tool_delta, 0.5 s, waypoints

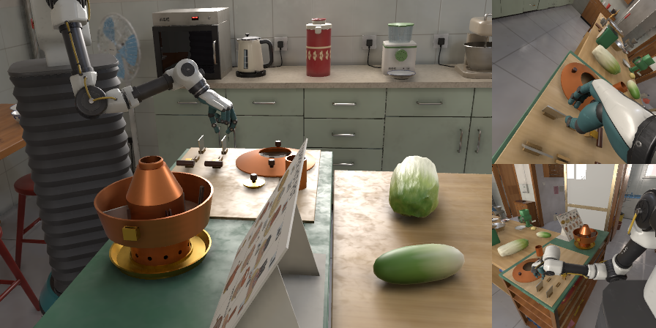R -96 467 1551, 1 100 1, 98 -1 -19, 23, tips 14 28 124, 24 66 126, 6 66 125, -10 40 66, -21 39 59. Base. Camera 567, -1 36 93, 100 4 0

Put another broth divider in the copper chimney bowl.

R502497510501498497499t500500500i501500500m500499500r500500500l499500500 B500500500
